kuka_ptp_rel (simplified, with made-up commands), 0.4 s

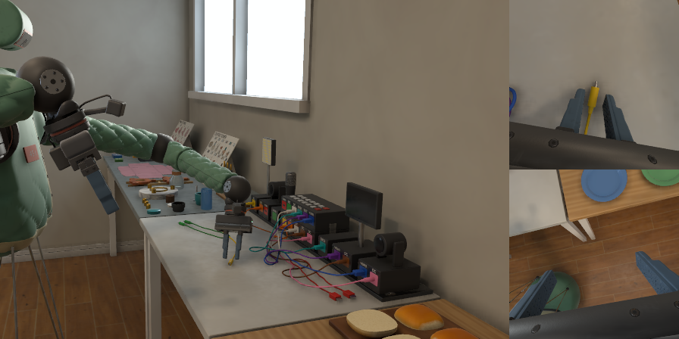R joints 102 116 -79 144 -83 83 -162, 395 -525 352, 41 8 -91, 20 -98 0, 110. L joints 72 44 -89 107 93 -65 -49, 687 71 27, -13 -41 -90, -95 32 0, 26. Torso joints 634. Base. Camera 498 -1392 549, 17 97 -17, 99 -17 2

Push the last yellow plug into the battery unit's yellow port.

L: PTP_REL {A1 0.11, A2 -0.16, A3 -1.04, A4 -0.39, A5 -0.09, A6 0.93, A7 -0.29}
